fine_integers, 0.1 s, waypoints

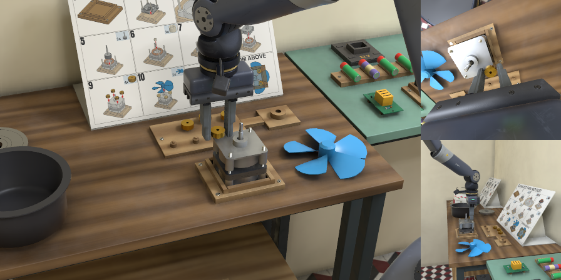R 546 -40 92, -1 1 -100, 56 83 0, 30. Base. Camera -61 797 772, 49 -66 -56, -80 -60 1
54554,-4009,9217,-9247,-29942,-48,2976,0,0,0

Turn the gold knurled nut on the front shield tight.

54514,-4020,9208,-1455,-31290,-9,2976,-86,-18,0
